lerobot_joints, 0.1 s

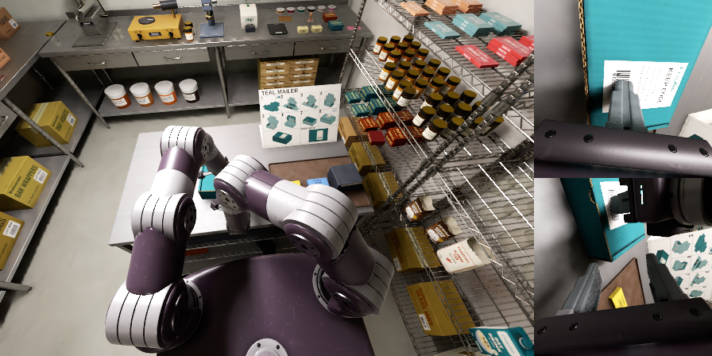R joints -47 42 47 88 53 -53 88, 455 26 151, 81 -7 -58, 57 -5 82, 60. L joints -12 69 2 87 -7 4 -81, 562 85 87, 30 -5 -95, 94 -17 31, 0. Torso joints 917. Base. Head -8 56. Camera 11 -10 901, 55 -8 -83, -14 -99 0
{"right_j1.pos": -47.1, "right_j2.pos": 41.6, "right_j3.pos": 47.1, "right_j4.pos": 88.5, "right_j5.pos": 53.5, "right_j6.pos": -53.1, "right_j7.pos": 87.6, "right_grip.pos": 64, "left_j1.pos": -12.0, "left_j2.pos": 69.0, "left_j3.pos": 1.8, "left_j4.pos": 87.1, "left_j5.pos": -7.4, "left_j6.pos": 4.3, "left_j7.pos": -81.0, "left_grip.pos": 0, "t1.pos": 917.3, "forward.pos": 0.0, "left.pos": 0.0, "turn_left.pos": 0.0, "pan.pos": -8.1, "tilt.pos": 56.1}

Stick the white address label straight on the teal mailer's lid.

{"right_j1.pos": -47.1, "right_j2.pos": 41.9, "right_j3.pos": 46.8, "right_j4.pos": 88.1, "right_j5.pos": 53.7, "right_j6.pos": -52.9, "right_j7.pos": 87.3, "right_grip.pos": 64, "left_j1.pos": -11.9, "left_j2.pos": 69.8, "left_j3.pos": 1.7, "left_j4.pos": 86.5, "left_j5.pos": -6.5, "left_j6.pos": 4.4, "left_j7.pos": -81.9, "left_grip.pos": 0, "t1.pos": 916.9, "forward.pos": 0.1, "left.pos": 0.1, "turn_left.pos": 0.0, "pan.pos": -8.0, "tilt.pos": 56.0}
